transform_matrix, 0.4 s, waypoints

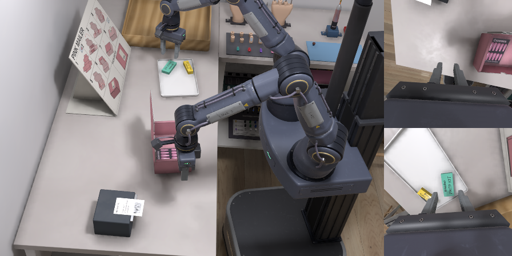R 468 -468 81, 0 0 -100, 84 -54 0, 48. L 506 206 136, 0 0 -100, -2 -100 0, 26. Base. Camera 705 1253 1393, -14 -69 -71, -99 15 5
right matrix: 0.543 0.840 0.002 0.468 0.840 -0.543 0.003 -0.468 0.004 0.000 -1.000 0.081; gripper: 0.048
left matrix: 1.000 -0.020 -0.001 0.506 -0.020 -1.000 -0.001 0.206 -0.001 0.001 -1.000 0.136; gripper: 0.026
base: 0.000 0.000 0.000

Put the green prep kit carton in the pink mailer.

right matrix: 0.524 0.852 0.002 0.469 0.852 -0.524 0.004 -0.466 0.004 0.000 -1.000 0.028; gripper: 0.045
